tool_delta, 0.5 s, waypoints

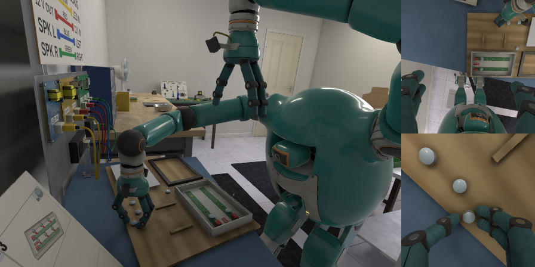R -166 420 512, 0 100 1, 99 0 -15, 25, tips 0 -21 145, 12 20 146, -12 20 146. L 80 64 466, 0 100 0, -48 0 88, 126, tips 0 75 145, 12 -74 147, -12 -74 147. Base. Camera 445, 2 28 96, 100 -7 0

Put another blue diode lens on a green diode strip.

R500500502500500501487t500507500i500493500m500495500 L500500500
